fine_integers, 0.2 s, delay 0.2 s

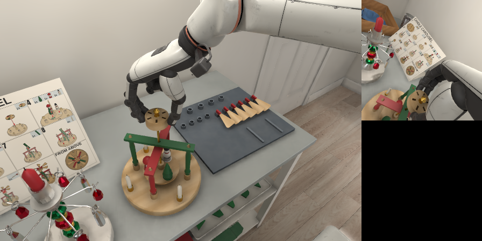R 567 237 272, 0 0 -100, 77 64 0, 51, tips 21 29 177, 34 101 178, 9 101 178, -14 61 80, -31 59 72. Base. Camera 188 417 644, 61 -40 -68, -55 -84 1
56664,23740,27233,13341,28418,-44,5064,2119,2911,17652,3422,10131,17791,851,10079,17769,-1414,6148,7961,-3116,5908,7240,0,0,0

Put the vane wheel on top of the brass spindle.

56660,23699,26371,13341,28421,-46,3568,2200,3763,17483,3352,9595,17695,853,9752,17679,-1433,6188,7926,-3062,5904,7245,0,0,-2
